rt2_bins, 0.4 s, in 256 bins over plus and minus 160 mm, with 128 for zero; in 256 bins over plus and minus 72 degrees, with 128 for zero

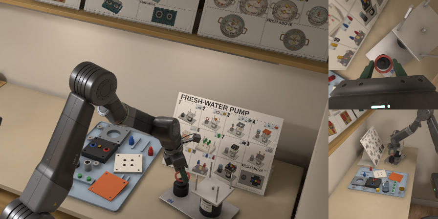R 524 -357 105, 14 -28 -95, -89 -45 0, 53. Base. Camera -711 -540 1219, 81 17 -56, 23 -97 4

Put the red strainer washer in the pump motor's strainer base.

0 128 129 123 128 128 128 162 128 128 128
